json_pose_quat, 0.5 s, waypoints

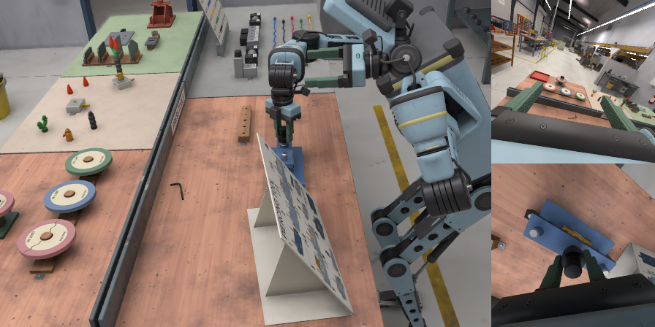R 481 77 142, -1 0 -100, -71 71 0, 39. L 412 410 512, 99 -11 -7, -10 -98 16, 110. Base. Camera 477 1587 1013, 7 -84 -54, -100 -5 -7
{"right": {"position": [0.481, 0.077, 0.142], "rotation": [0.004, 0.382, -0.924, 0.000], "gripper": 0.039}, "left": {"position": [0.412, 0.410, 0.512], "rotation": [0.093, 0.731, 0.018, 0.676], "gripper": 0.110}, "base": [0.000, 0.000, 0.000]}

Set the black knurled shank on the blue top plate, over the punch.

{"right": {"position": [0.481, 0.077, 0.129], "gripper": 0.027}}
